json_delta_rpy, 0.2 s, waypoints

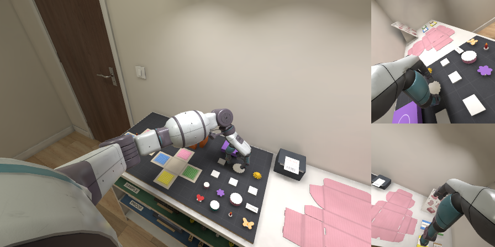R 632 -442 534, 0 0 -100, 100 0 0, 119, tips 21 -14 152, 30 130 154, 6 130 155. L 723 211 62, -1 -1 -100, -17 99 0, 24, tips 22 -27 153, 22 -90 155, 8 -54 93. Base. Head 39 37. Camera 141 55 723, 62 51 -60, 63 -77 0

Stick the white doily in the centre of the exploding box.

{"right": {"position": {"x": -0.4, "y": 0.3, "z": 0.1}, "rotation": {"roll": 0.1, "pitch": 0.0, "yaw": 0.0}, "thumb": {"thumb_x": -0.1, "thumb_y": 0.0, "thumb_z": 0.0}}, "left": {"position": {"x": 15.8, "y": -14.3, "z": -10.0}, "rotation": {"roll": 0.1, "pitch": -0.5, "yaw": 0.1}, "thumb": {"thumb_x": -0.7, "thumb_y": 0.3, "thumb_z": -0.3}, "index": {"index_x": -0.3, "index_y": -0.2, "index_z": 0.4}, "middle": {"middle_x": -0.1, "middle_y": 0.0, "middle_z": 0.2}}, "base": {"forward": 0.1, "left": -0.1, "turn_left": 0.0}}
